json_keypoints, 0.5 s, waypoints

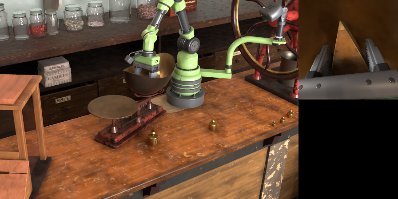R 203 -160 184, 12 -6 -99, -45 -89 0, 60. Camera 1767 87 890, -88 -13 -45, -15 99 2
{"arm": {"points": [188.2, -152.8, 302.6, 221.1, -124.7, 183.7, 185.0, -195.9, 183.7]}}

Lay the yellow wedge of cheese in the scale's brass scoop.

{"arm": {"points": [184.8, -151.6, 272.5, 217.2, -124.3, 153.6, 181.8, -193.9, 153.6]}}
